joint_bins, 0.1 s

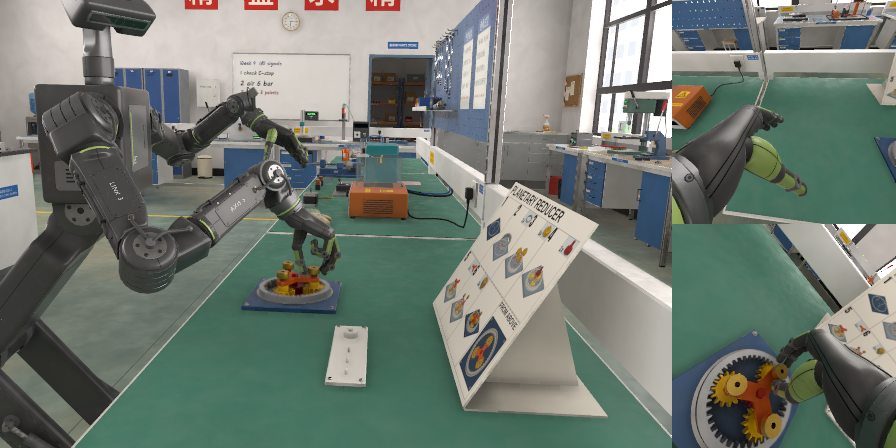R joints 32 36 -35 115 30 -86 35, 488 -177 67, 0 0 -100, 99 15 0, 28, tips 14 25 124, 24 68 125, 6 67 126, -10 40 59, -22 40 53. L joints 22 69 0 127 74 -73 63, 438 273 254, 12 -53 -84, -98 -22 -1, 96, tips 15 12 123, 21 -106 124, 4 -106 125, -13 -107 122, -28 -104 102. Torso joints 403. Base. Camera 399 -1332 399, 11 97 -20, 99 -11 2

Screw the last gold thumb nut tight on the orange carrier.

134 135 126 116 164 142 80 77 128 128 128 128 128 128 128 129 128 128 128 129 128 128 129 128 128 128 128 128 128 128 255 128 128 128 128 128 128 128 128 128 128 128 128 128 128 128 128 128 128 128
